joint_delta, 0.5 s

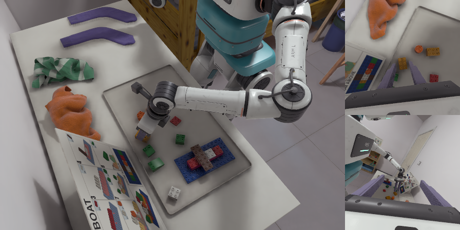R joints 21 26 34 125 -63 98 -47, 347 -195 396, 21 97 -7, 91 -17 38, 128. L joints 73 52 -84 95 -96 63 -14, 531 216 59, 20 -28 -94, -82 -57 0, 46. Torso joints 337. Base. Camera 668 667 814, -28 -50 -82, -88 48 0

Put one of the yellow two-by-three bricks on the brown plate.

L492496499498489486512500
